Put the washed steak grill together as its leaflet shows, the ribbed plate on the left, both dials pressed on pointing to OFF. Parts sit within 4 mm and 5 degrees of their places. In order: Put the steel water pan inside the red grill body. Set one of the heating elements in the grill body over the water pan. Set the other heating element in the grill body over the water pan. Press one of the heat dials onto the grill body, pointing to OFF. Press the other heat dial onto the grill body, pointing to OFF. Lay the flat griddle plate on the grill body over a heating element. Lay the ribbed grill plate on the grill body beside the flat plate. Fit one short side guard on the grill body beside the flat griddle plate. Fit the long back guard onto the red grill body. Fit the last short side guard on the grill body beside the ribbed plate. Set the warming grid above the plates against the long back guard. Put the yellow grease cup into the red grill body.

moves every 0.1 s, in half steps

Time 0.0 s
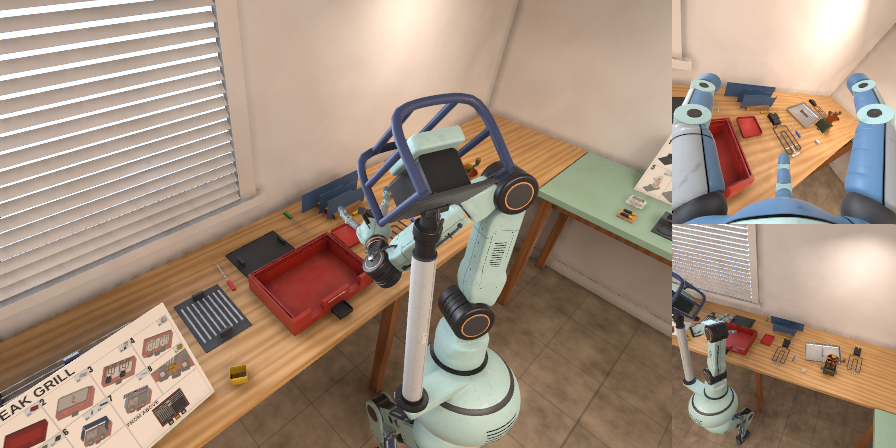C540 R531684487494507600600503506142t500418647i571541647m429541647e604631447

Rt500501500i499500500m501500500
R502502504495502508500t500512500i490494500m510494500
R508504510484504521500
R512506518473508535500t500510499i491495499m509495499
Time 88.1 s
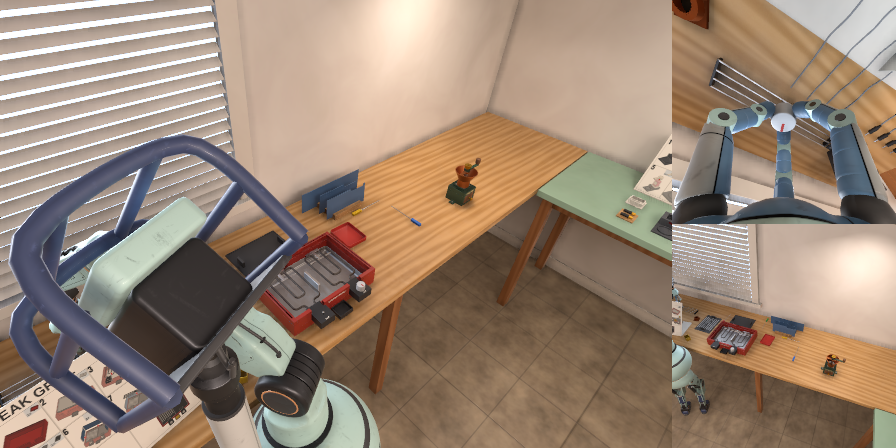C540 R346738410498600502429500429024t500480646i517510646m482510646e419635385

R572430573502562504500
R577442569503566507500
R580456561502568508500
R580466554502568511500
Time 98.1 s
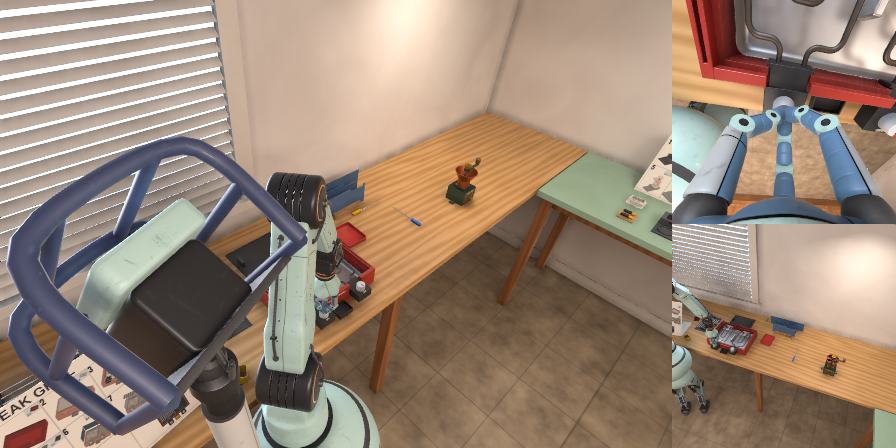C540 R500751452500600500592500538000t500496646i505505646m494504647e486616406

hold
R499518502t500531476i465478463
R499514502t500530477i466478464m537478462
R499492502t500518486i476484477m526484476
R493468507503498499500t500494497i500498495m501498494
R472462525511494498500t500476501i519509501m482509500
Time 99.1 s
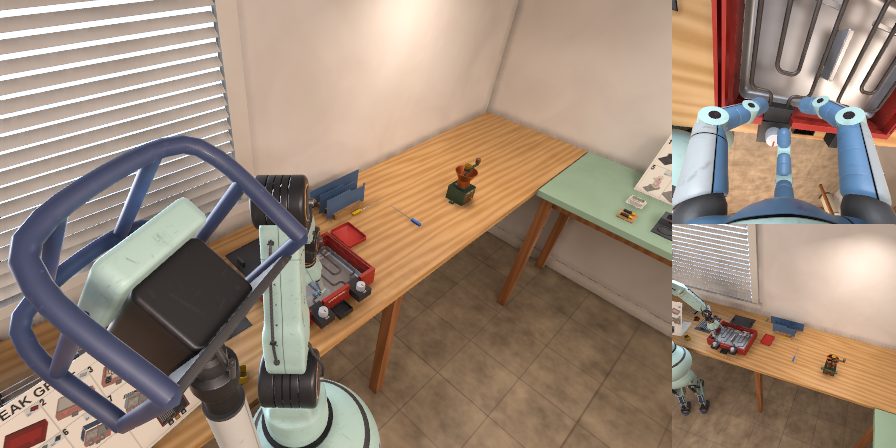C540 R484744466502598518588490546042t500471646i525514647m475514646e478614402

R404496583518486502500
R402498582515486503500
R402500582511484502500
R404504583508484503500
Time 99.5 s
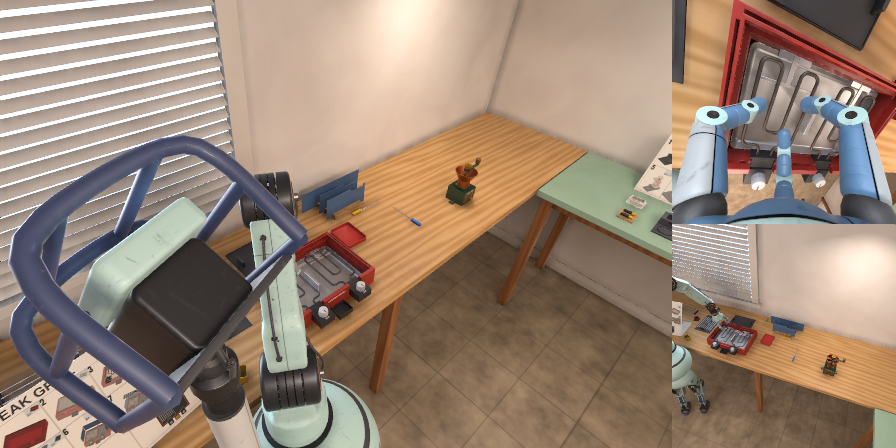C540 R463744484499596528583485554044t500470646i526515646m474515646e470618409

R401508584506486502500
R402516582501486498500
R403522580494486494500
R405530577488490490500
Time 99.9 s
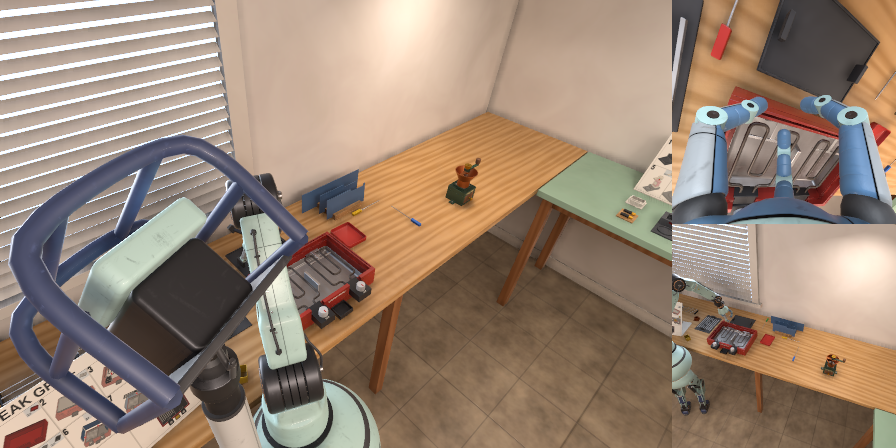C540 R442747502499596527576483562044t500470646i526515646m474515646e460629422

R413534572481492488500
R428536561480494490500
R443538549480498490500
R461538532487498491500
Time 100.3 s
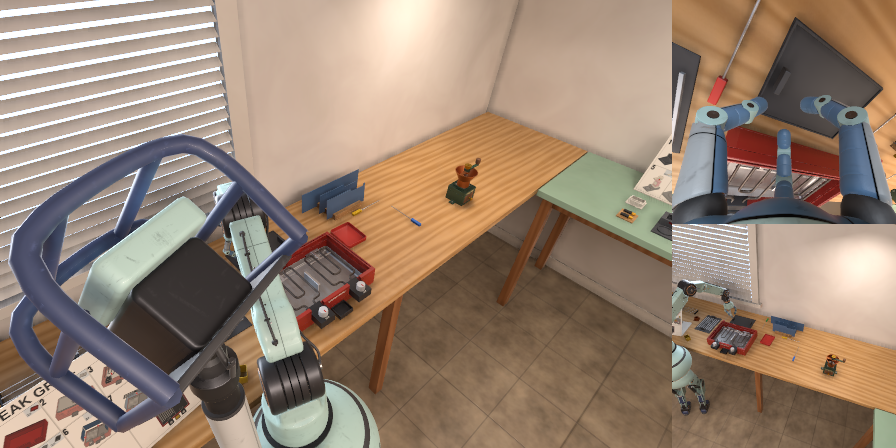C540 R425755515507599512573487567044t500470646i526515646m474515646e450650437

R476534518493498496500
R490520508497500498500
hold
hold
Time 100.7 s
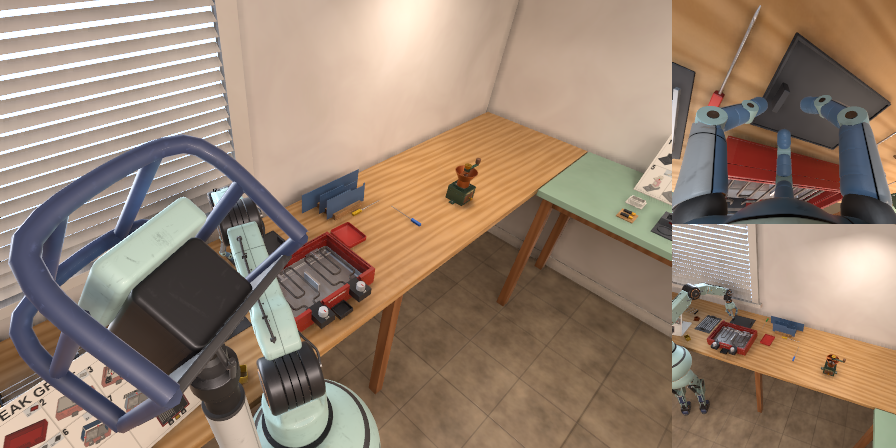C540 R422760517510599508572487568044t500470646i526515646m474515646e447659441

R500500500
R500504500
R500526500501500503500
R498550499
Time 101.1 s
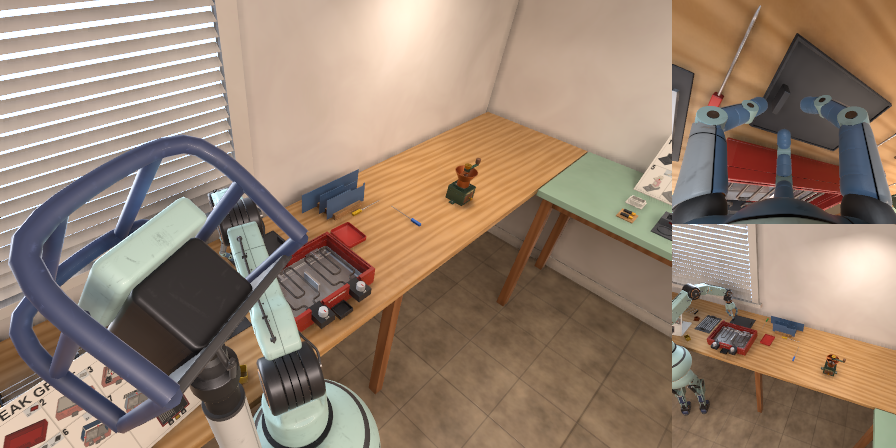C540 R422762517509599508572488568044t500470646i526515646m474515646e447659441

R500558500501500503500
R500550500
R500530500
hold
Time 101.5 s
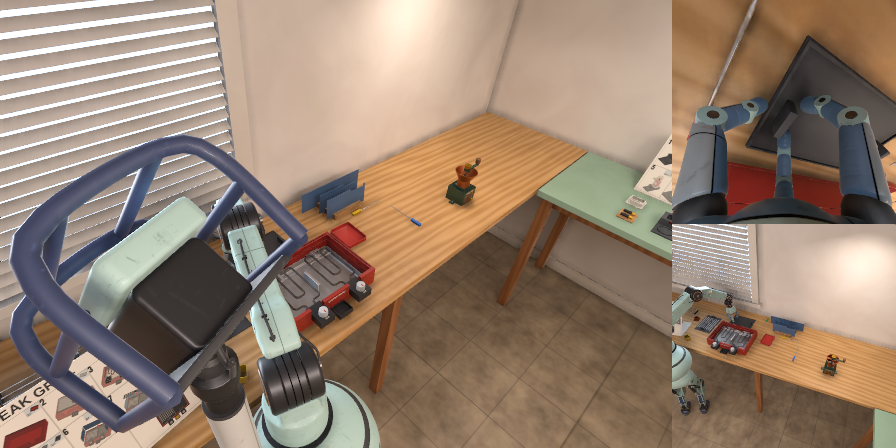C540 R422772517508599508572488568044t500470646i526515646m474515646e446665443

hold
Rt500504500i496498500m504498500
hold
Rt500504500i496498500m504498500
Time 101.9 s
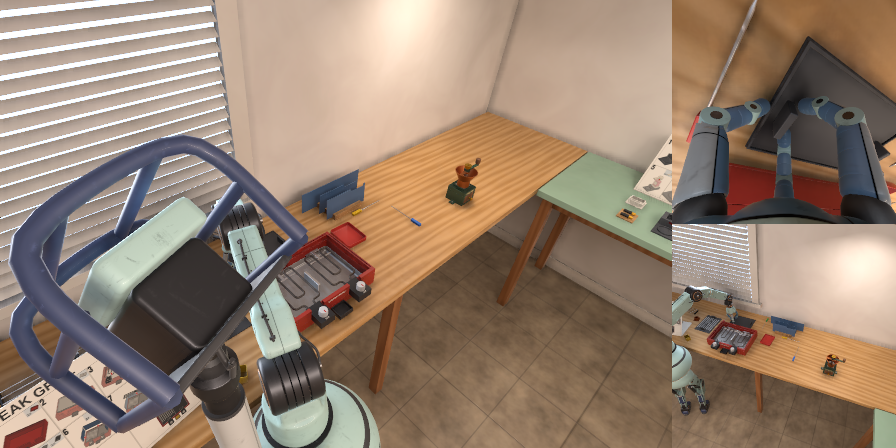C540 R422772517508599509572489568037t500474646i523513646m477514646e446665443

Rt500504500i496498500m504498500
Rt500499500i496498500m504498500
Ri496498500m504497500
Ri500499500m504497500
Ri501500500m504497500
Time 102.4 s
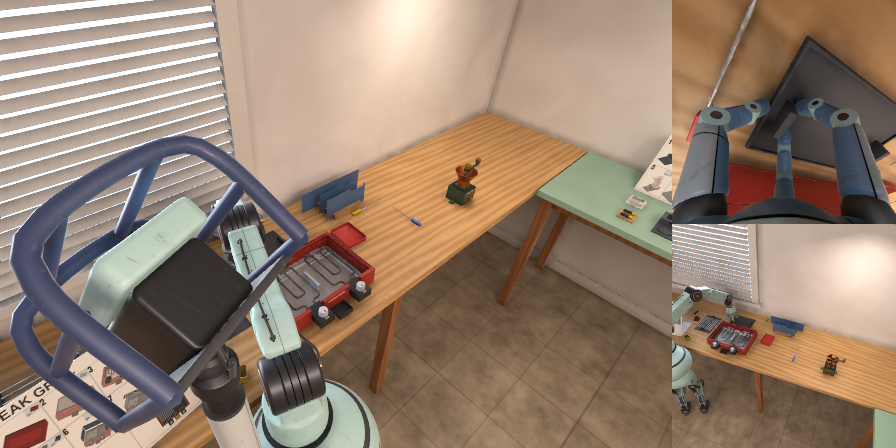C540 R422772517508599509572488568032t500473646i520512647m482511647e446665443

Rm504497500
Rm505497500
Rm505496500
Rm505496499
Rm506495499
Rm506495499
Rm506495499
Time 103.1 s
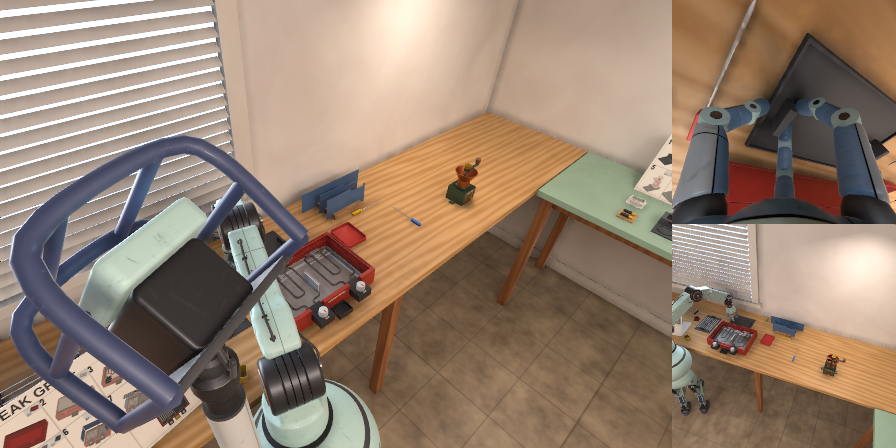C540 R422772517508599509572488568029t500473646i521512647m486509648e446665443

Rm506495499
Ri499499499m503497498
Rt500510497i486492494m515490491
Rt500520492i475486486m525484481
Rt500526487i471483479m530480474
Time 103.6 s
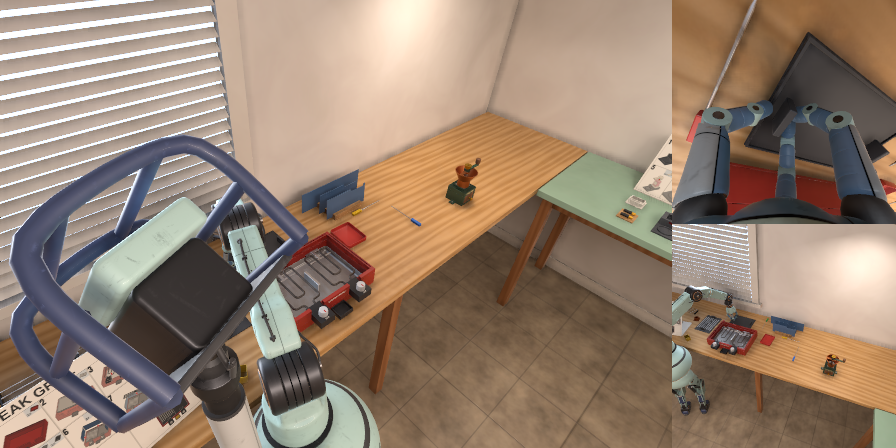C540 R422772517508599508572489568013t500477645i509509642m497508644e446665443

Ri481484485m521479479
Rt500525487i483484486m520479480
Rt500523488m520478480
Ri484483486
Rt500524488m519477480
Ri480485484m523481478
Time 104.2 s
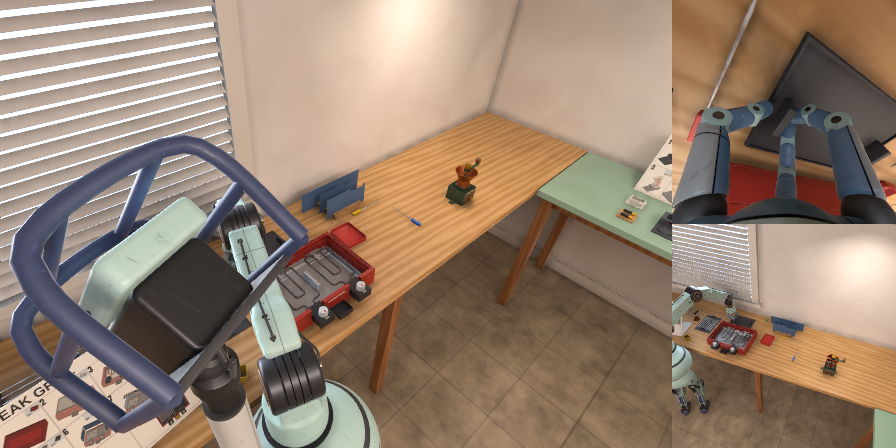C540 R422772517507599508572490568012t500477645i508508642m497508644e447665443

hold
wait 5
R500486500
R498470499
R500458500
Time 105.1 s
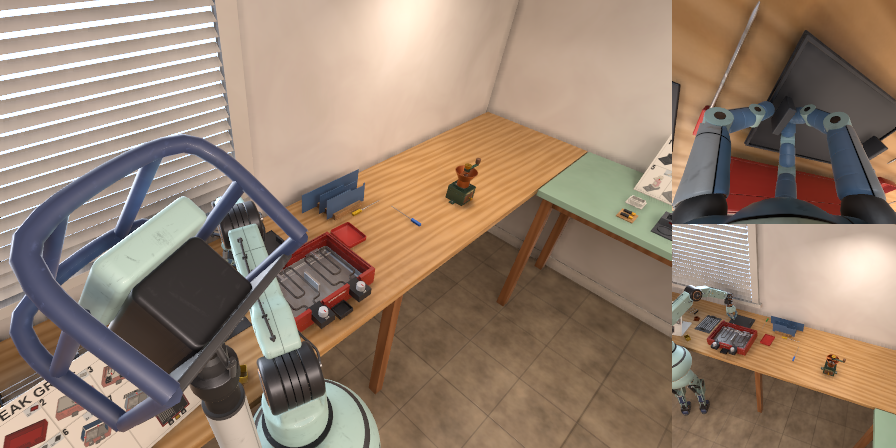C540 R422769517507599508572490568011t500479644i508508642m498507644e447663443

R500456500
R500470500
R500486500
hold
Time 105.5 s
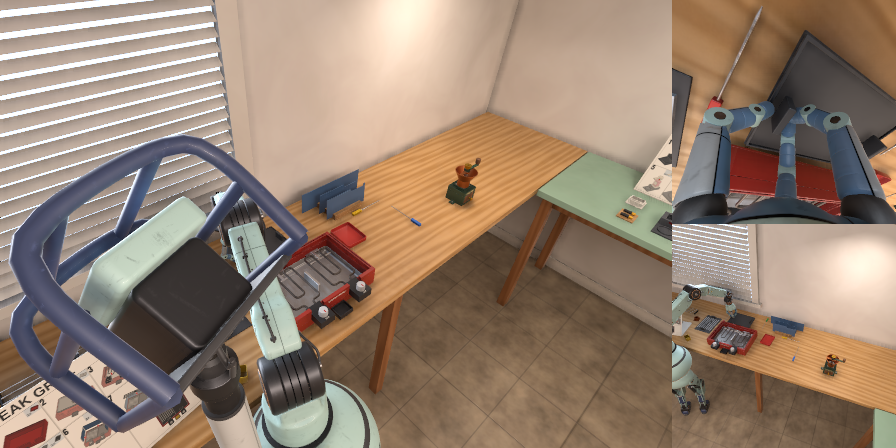C540 R422764517507599508572490568011t500479644i508508642m498507644e448660441

hold
R500496500502500497500
hold
R498486499502498497500t500527485i475482477m527478471
R498464496t500528484i474482476m528478469
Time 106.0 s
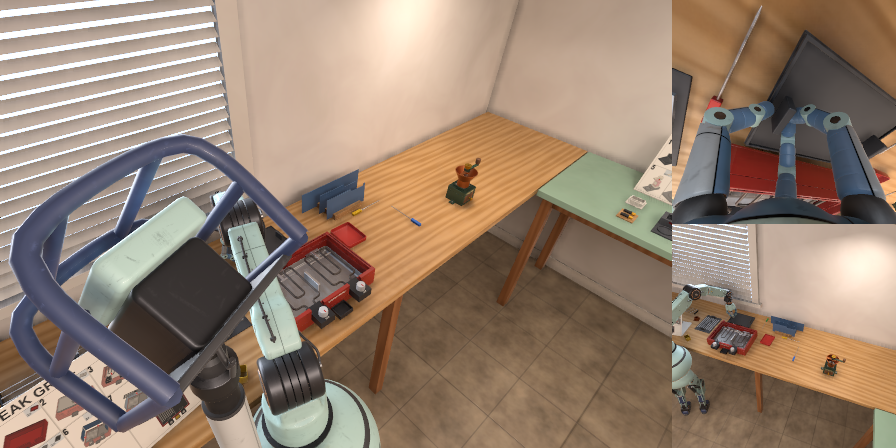C540 R422763517508599508572489569011t500479644i508508642m498507644e447659441

R497436486504492498500i474482475m528477468
R493416470502480497500
R489410455502468497500
R487418442502460497500
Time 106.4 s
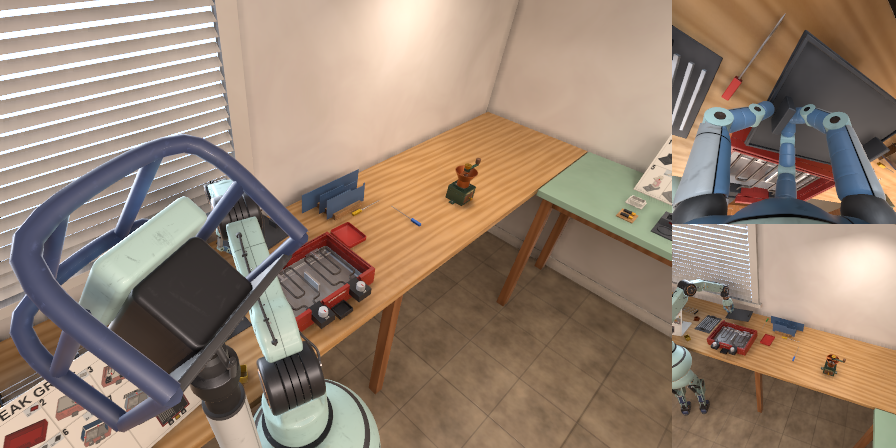C540 R420747511507599510561488578010t500479645i508507642m498507644e448647433

R487434435502456497500
R487448432499454497500
R487460432499454497500
R490468434501456498500
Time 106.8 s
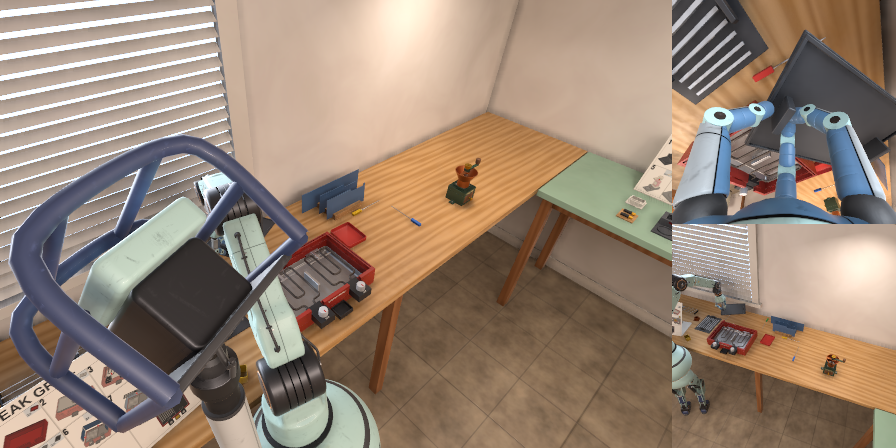C540 R418735497504599511531488594010t500478645i508507642m498507644e450633421

R493476441501462498500
R495484449501470498500
R497490467501480498500
R499494487
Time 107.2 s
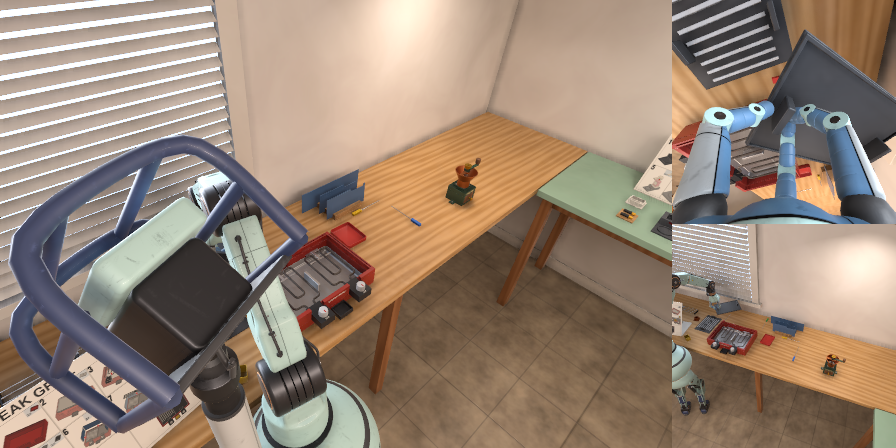C540 R416732486502599512508488599010t500478645i508507642m498507644e452626413

hold
R500498500
hold
B498499500
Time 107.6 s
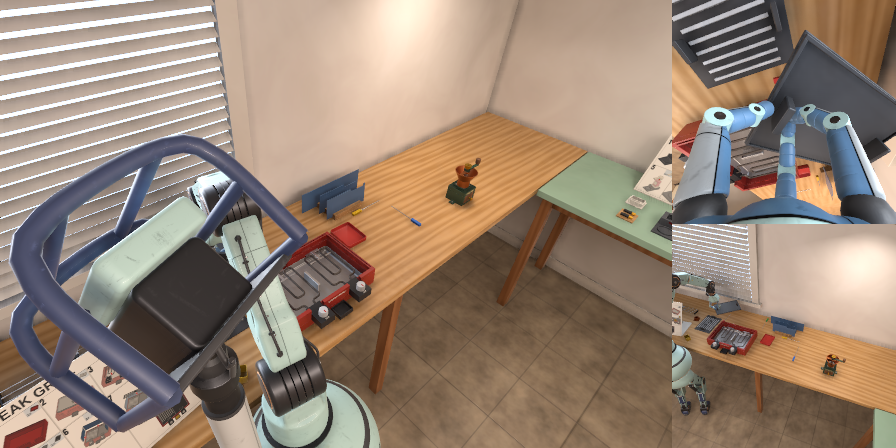C540 R416732486502599511508489599010t500478645i508507642m498507644e452626413

B493496500
R503496499503500502500 B486491500
B479486500
B472482499
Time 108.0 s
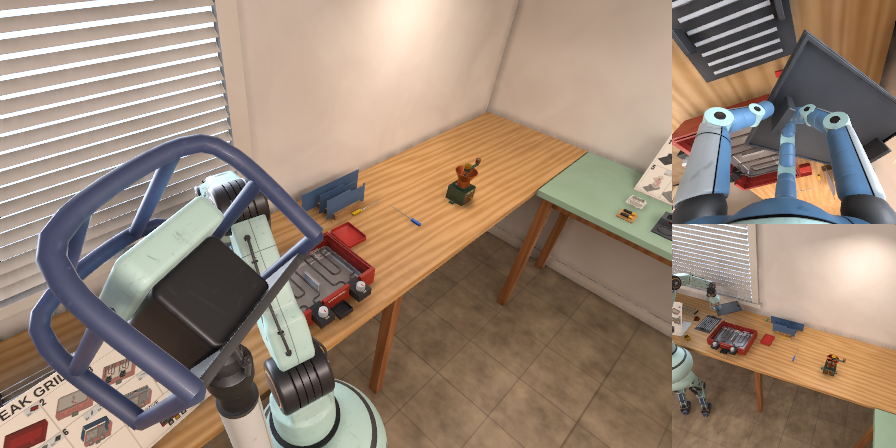C540 R422732487501599511508489599010t500478645i508507642m498507644e459626414

B466478499
B460474500
B455471500
B451468499
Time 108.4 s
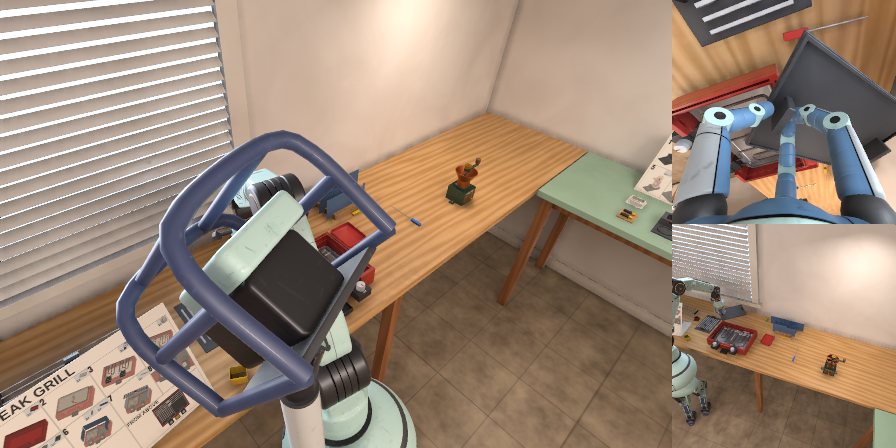C540 R443732491501599511508489599010t500478645i508507642m498507644e479626417

B448466499
B445464499
B444463499
B443463499
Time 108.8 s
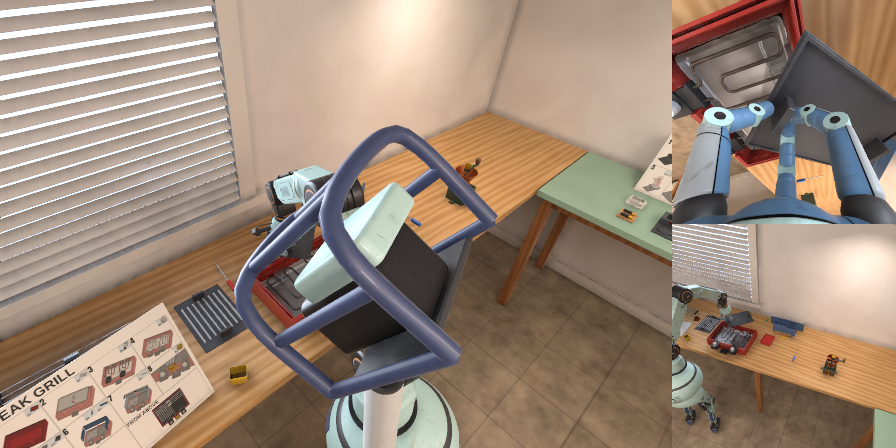C540 R472732496501599511508489599010t500478645i508507642m498507644e507626423

B443464500
B445465500
B447466499
B450467499
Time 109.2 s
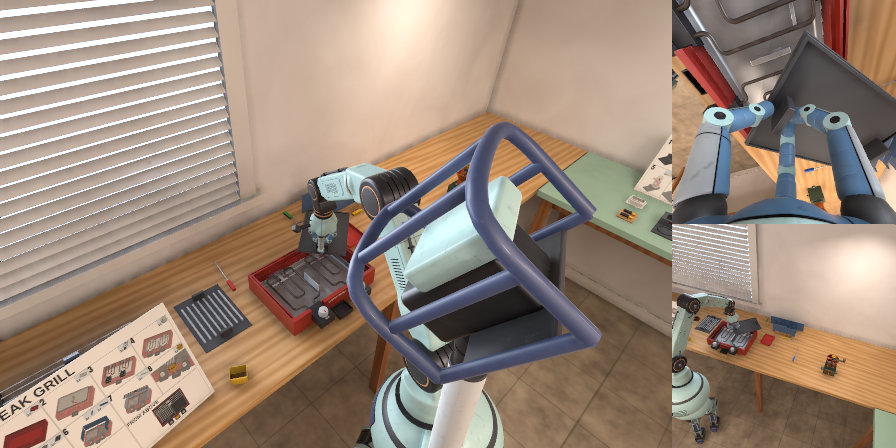C540 R501732501501599511509489599010t500478645i508507642m498507644e536626428

B454470499
B458473500
B464477500
B470480500
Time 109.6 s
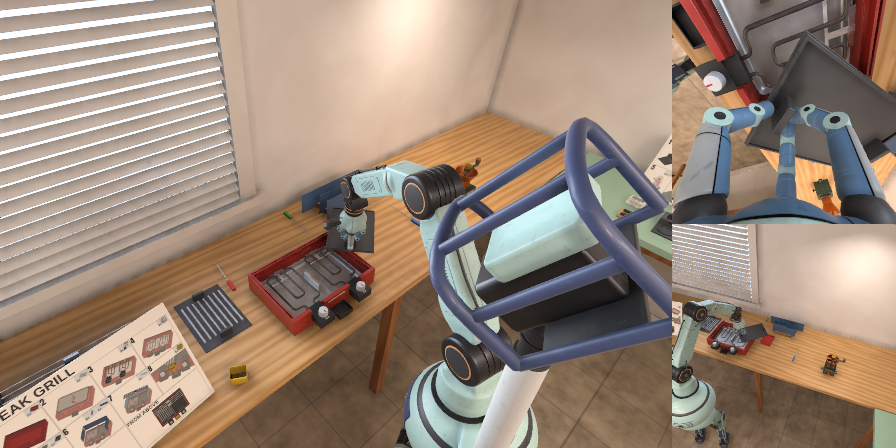C540 R523732505501599511509489599010t500478645i508507642m498507644e558626432

B477485499
B483489499
B491494500
hold
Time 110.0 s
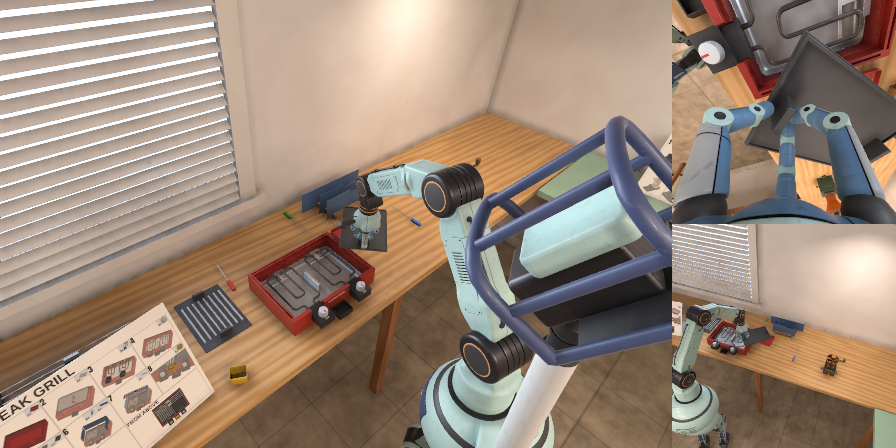C540 R532732507501599511509489599010t500478645i508507642m498507644e567626433

hold
hold
hold
hold
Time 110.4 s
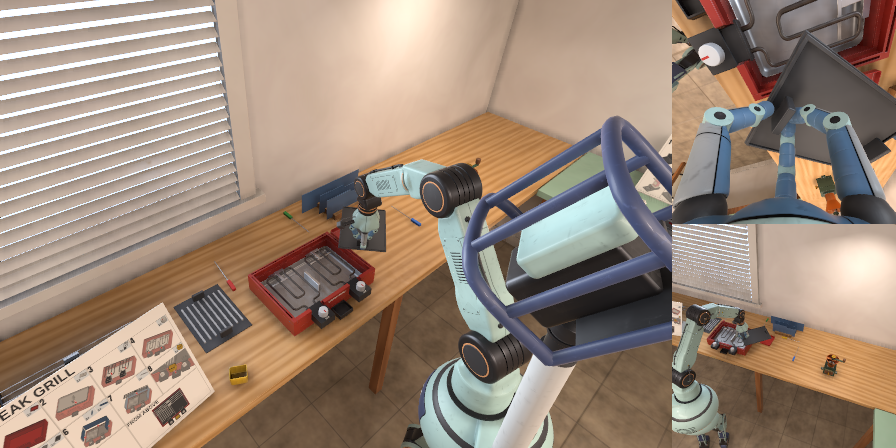C540 R531732507501599511509489599010t500478645i508507642m498507644e567626433

R495502492503490499500
R488508482503478499500
R483514475503468499500
R480516468500458500500
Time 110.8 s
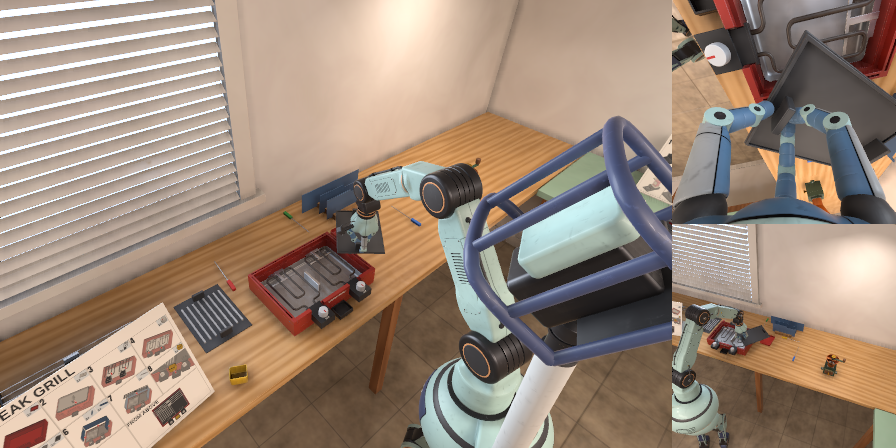C540 R529734504500599511494489599010t500478645i508507642m498507644e566625432

R477518466500454500500
R477520466501454498500
R478518464501454498500
R478516464500454500500
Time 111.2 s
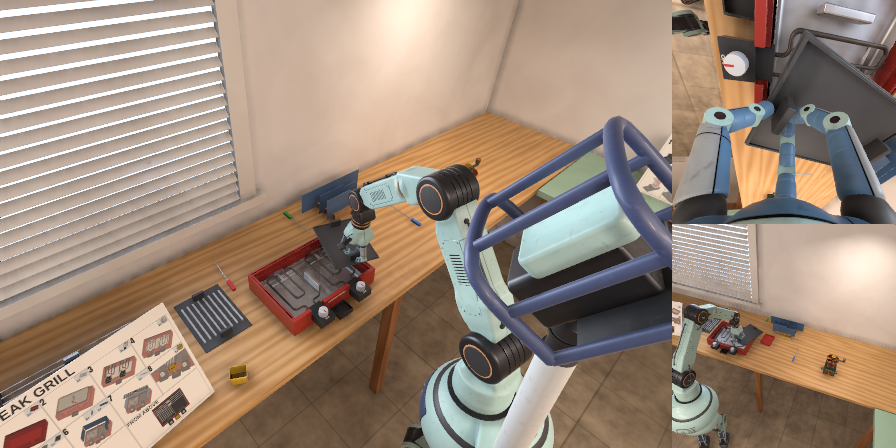C540 R524739496497600509460491591010t500478645i508507642m498507644e564625431

R479514470502458501500
R483512475502464501500
R489518484502474501500
R494522491502484501500
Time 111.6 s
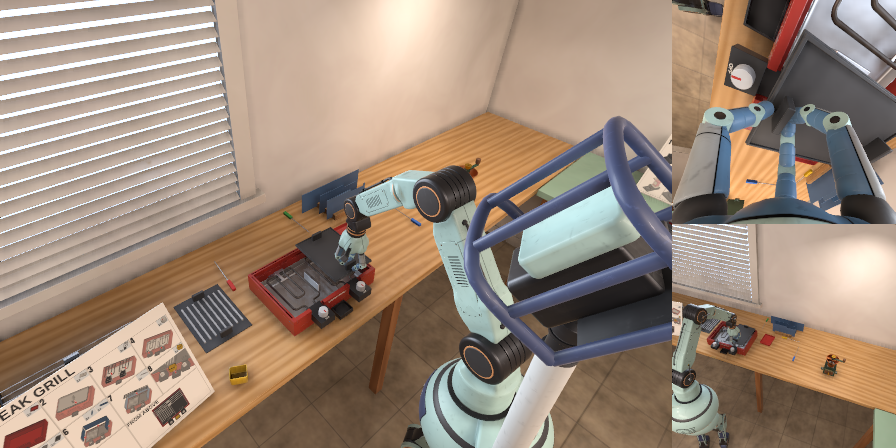C540 R521743490495600507437492577010t500478645i508507642m498507644e562626430

R498514496502492501500
R499502497
hold
hold
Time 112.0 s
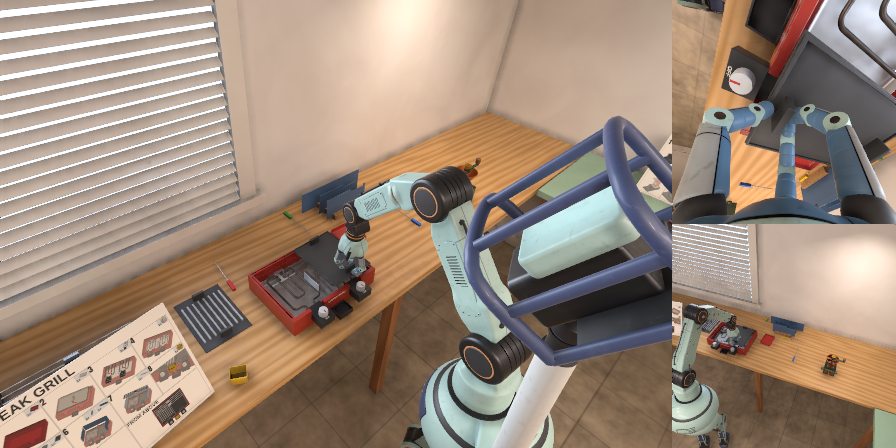C540 R520746490496600507434492575010t500478645i508507642m498507644e561627431

R500496500501500503500
hold
R499502502501500503500
R496512502497498501500
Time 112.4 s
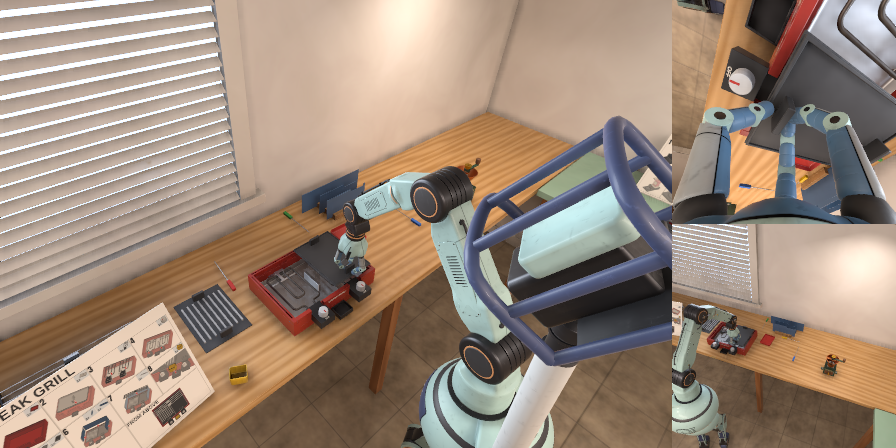C540 R520746490495600506434493575010t500478645i508507642m498507644e561627431

R496518502497498501500
R499516502499500502500
R500512504
R500508507503500502500
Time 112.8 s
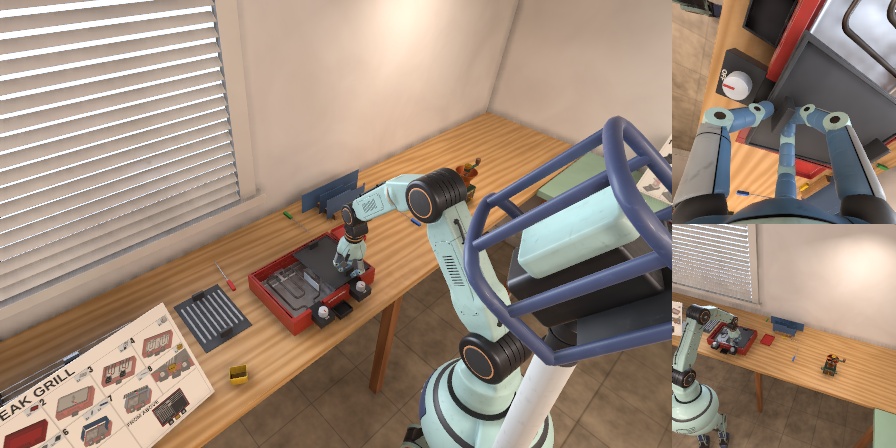C540 R520750490496600503433495574010t500478645i508507642m498507644e559630434

R500508507507500504500
R501512503507500507500
R501514498507500507500
R501512498506500506500
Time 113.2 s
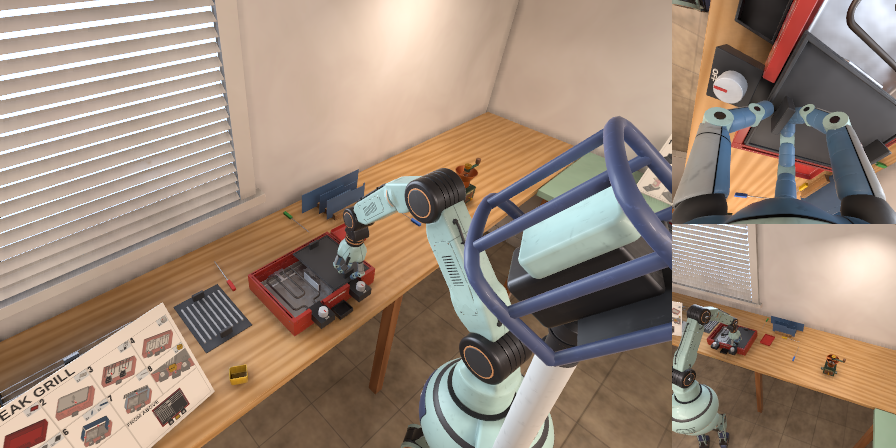C540 R520753491493600506433491574010t500478645i508507642m498506644e559630435

R499508497504500505500
hold
R501498498
hold
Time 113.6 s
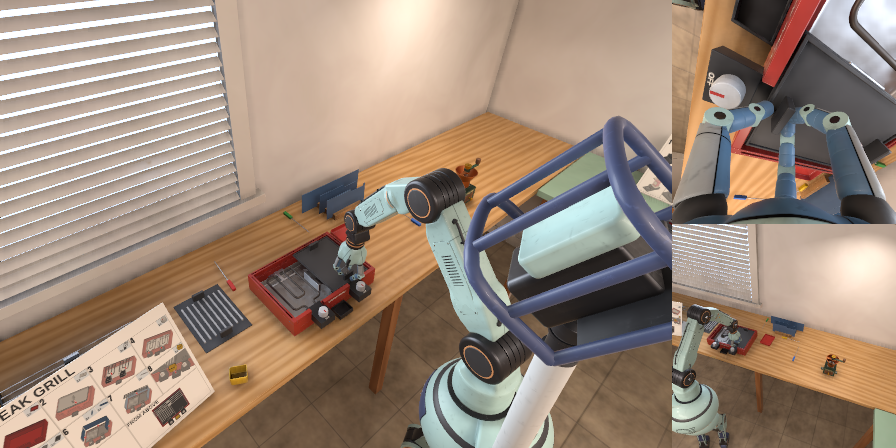C540 R520755491492599507434490574010t500478645i508507642m498507644e559631435

hold
R500500500500500500500t500526485i477484479m525481473
Rt500514494i491492493m509491490
Rt500499500i509503503m487504501
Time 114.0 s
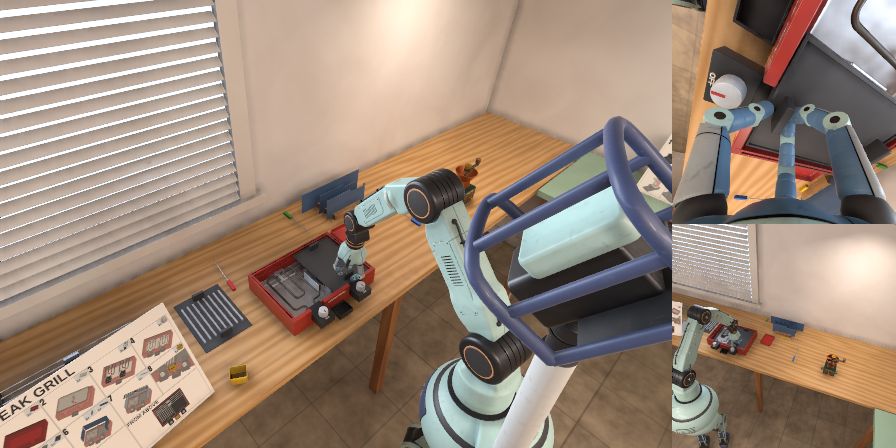C540 R520755491493600506434491574011t500478645i508507642m498507644e559631435

Rt500494502i516507505m479509503
Rt500493502i516507505m478509504
Rt500493502i512505503m484505503
Rt500496501i504502501m494501501
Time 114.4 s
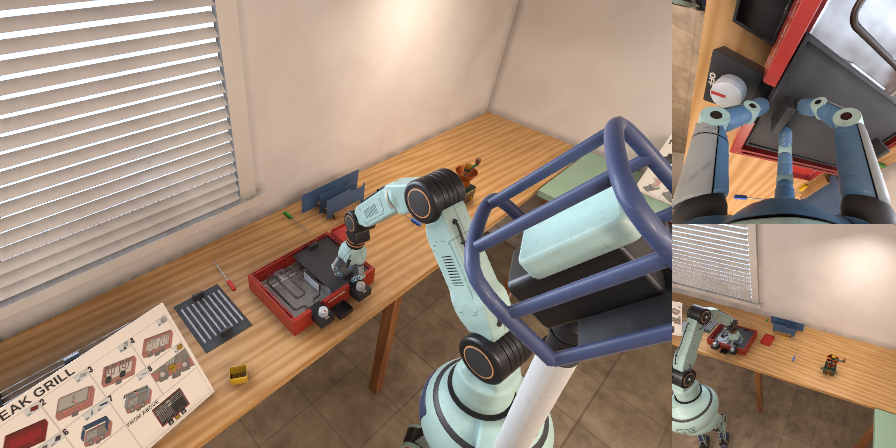C540 R520755491492599507434490574040t500471647i523514647m476515647e559631435

Rt500499500i501500500m499499500
Rt500502500
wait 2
Rm501500500
R500490500
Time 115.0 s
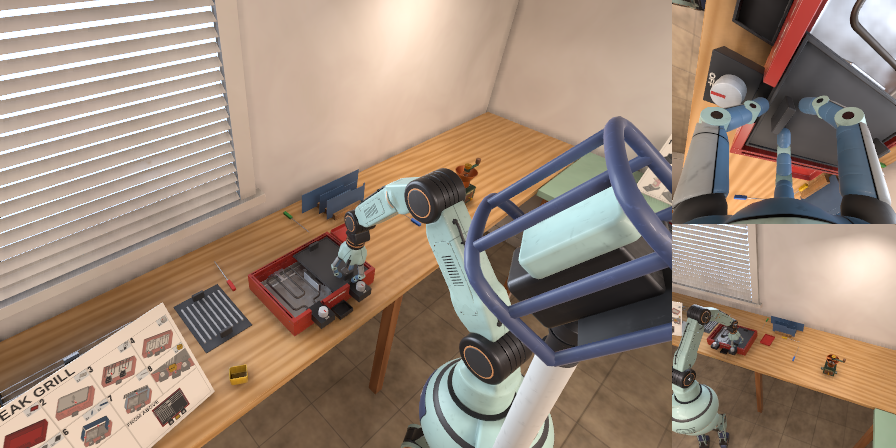C540 R520755491492599507434490574040t500472647i524514647m475514647e559631435

R500472500t500500499
R494458494502500501500
R484456487507498504500
R460462474512496510500
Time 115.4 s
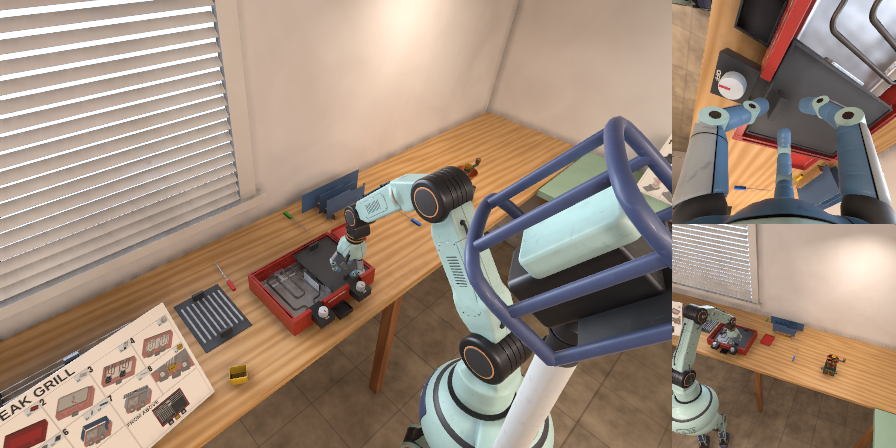C540 R517746489489599510433485573040t500472646i524514647m476514647e561626430

R429472459518496516500
R407482449519496519500
R394490446517494518500
R390498449509496513500
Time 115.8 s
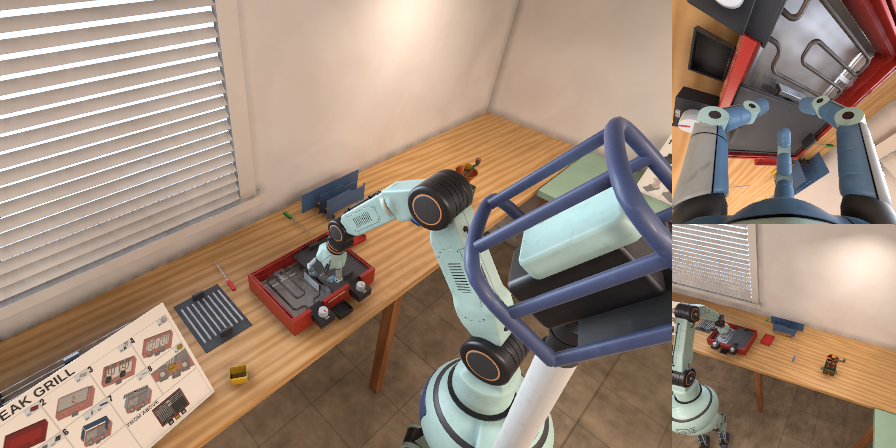C540 R496743478477595522434468568040t500472646i524514647m476514647e558623421

R389504450499496509500
R390508453496496507500
R391510451494498506500
R393510448494498506500
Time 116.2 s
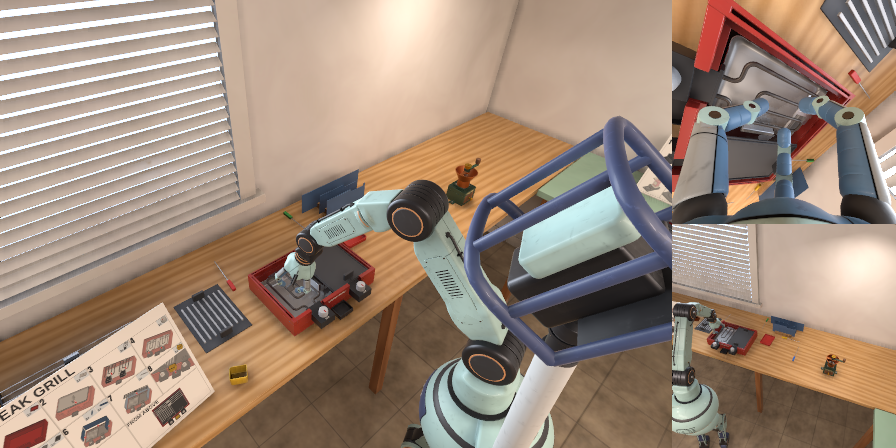C540 R472744467473594519434467568040t500472646i524514647m476514647e547629418

R392510447496498507500
R393512445
R395516442497500501500
R396522440498504496500
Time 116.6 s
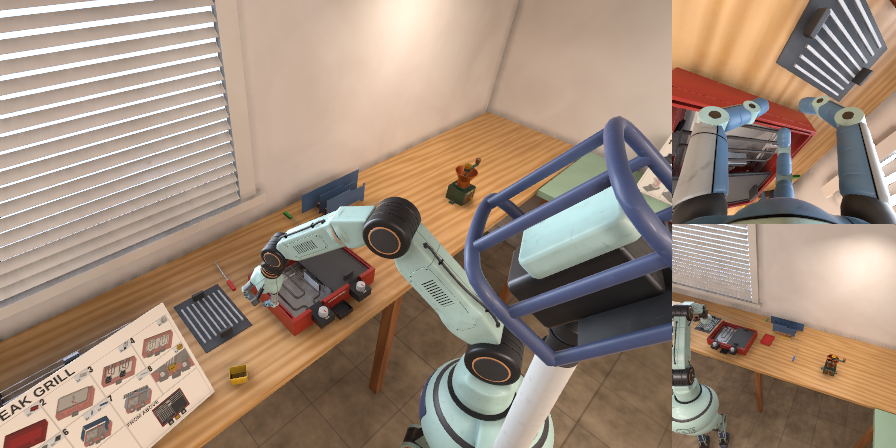C540 R448747454472595517434468568040t500472646i524514647m476514647e534638415

R396528440498506492500
R404534446498506489500
R419536452497506486500
R438536463499504487500
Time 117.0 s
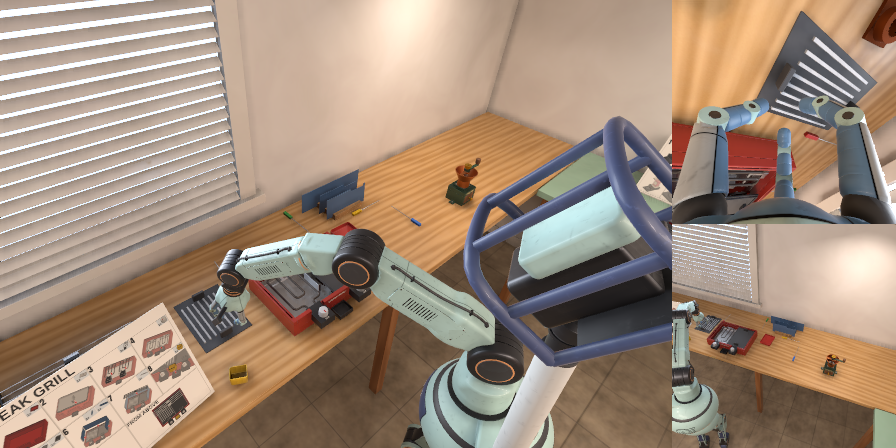C540 R429755443483597517435476572040t500472646i524514647m476514647e519657410

R460534474500502493500
R480526487499502497500
hold
R497502501
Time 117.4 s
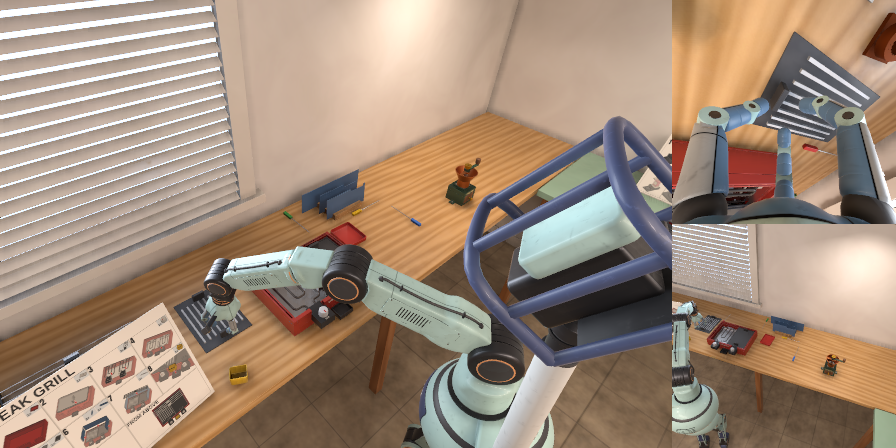C540 R425759440486598517435478573040t500472646i524514647m476514647e513668409

hold
R500500500
R502514501t500498501i502501500m498501500
R502540501498500499500
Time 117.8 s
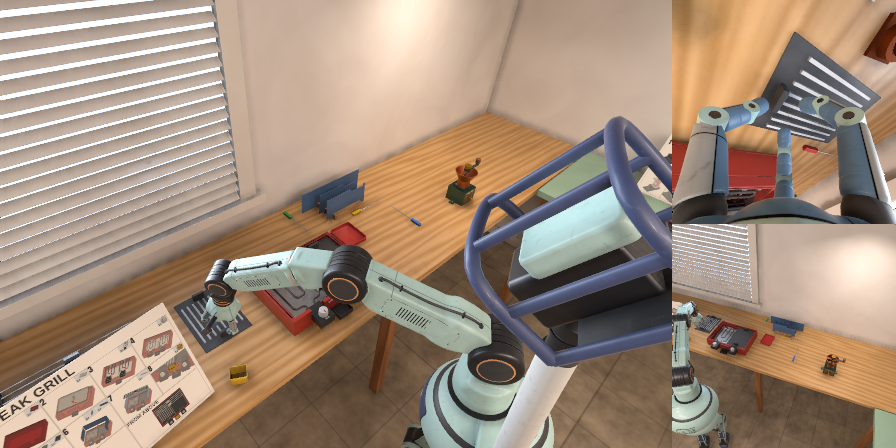C540 R425762440486598516435478573042t500471647i525514647m475515647e513668409

R501556503t500499500
R499556502
R500542500499500502500
hold
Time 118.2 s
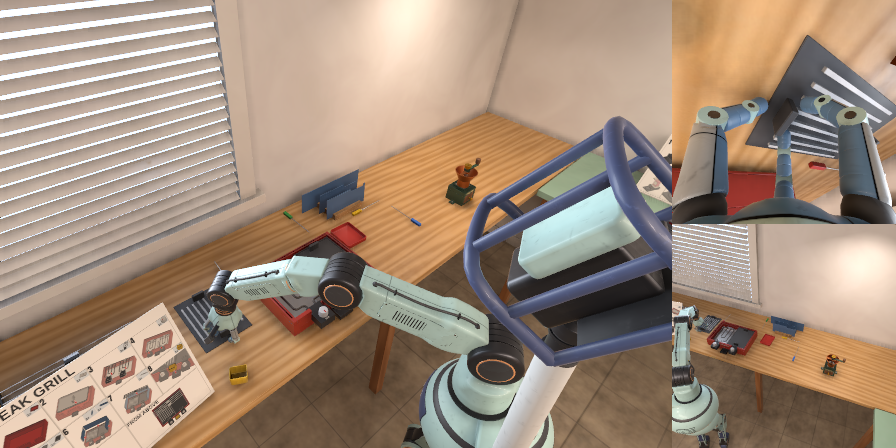C540 R425771441486598515435479573044t500470646i526515647m474515646e511675410

hold
hold
Rt500505500i495497500m504497500
R500504500
Rt500505500i495497500
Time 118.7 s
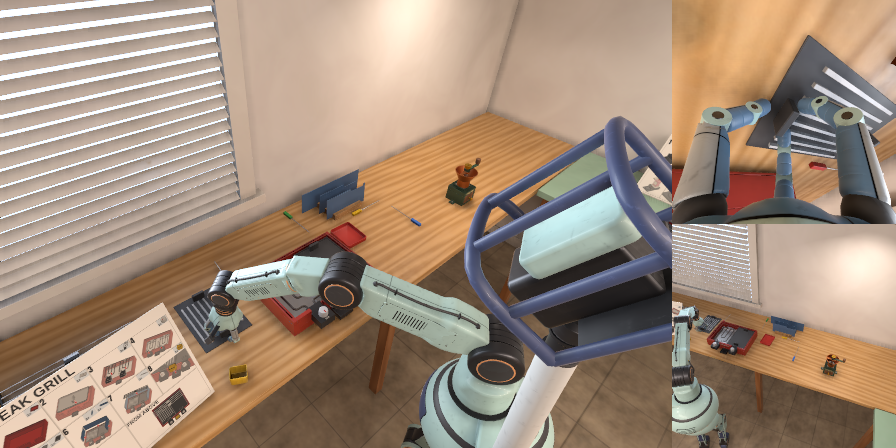C540 R425772441485598515435479573036t500475646i523513647m477513647e511674410

Rt500505500i495497500m504497500
Rt500505500i500500499m499500500
Rt500505500i500500499m499500500
Rt500505500
